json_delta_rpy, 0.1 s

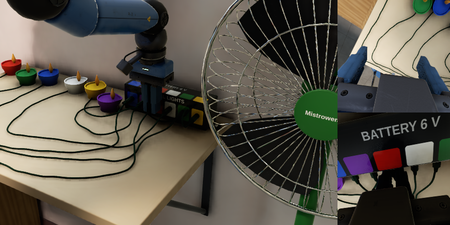R 474 -426 43, 2 -1 -100, -41 -91 0, 12. L 567 42 229, 0 0 -100, 0 -100 0, 94. Base. Camera -431 -538 505, 88 7 -46, 9 -100 2

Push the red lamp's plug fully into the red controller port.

{"right": {"position": {"x": 3.8, "y": -1.4, "z": 0.8}, "rotation": {"roll": -0.4, "pitch": -0.5, "yaw": 0.0}, "grip": 0.00}}
